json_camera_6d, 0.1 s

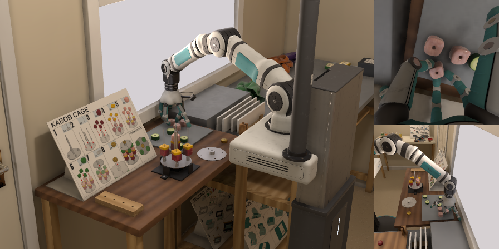R -69 -20 2571, 0 91 41, -92 16 -35, 30, tips 0 -21 148, 113 -37 129, 14 20 147, -14 19 147, -112 -37 129. Base. Camera 1918, 0 -91 -41
{"arm": {"position": [-0.069, -0.020, 2.571], "rotation": [0.389, 0.375, -0.841, -0.921, 0.160, -0.354], "gripper": 0.030, "thumb": [0.000, -0.021, 0.148], "index": [0.113, -0.037, 0.129], "middle": [0.014, 0.020, 0.147], "ring": [-0.014, 0.019, 0.147], "little": [-0.112, -0.037, 0.129]}, "base": [0.000, 0.000, 0.000]}

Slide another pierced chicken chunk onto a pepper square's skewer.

{"arm": {"position": [-0.069, -0.020, 2.571], "rotation": [0.389, 0.375, -0.842, -0.921, 0.161, -0.354], "gripper": 0.014, "thumb": [0.000, -0.017, 0.145], "index": [0.111, -0.036, 0.131], "middle": [0.012, 0.016, 0.145], "ring": [-0.012, 0.015, 0.146], "little": [-0.112, -0.036, 0.130]}, "base": [0.000, 0.000, 0.000]}
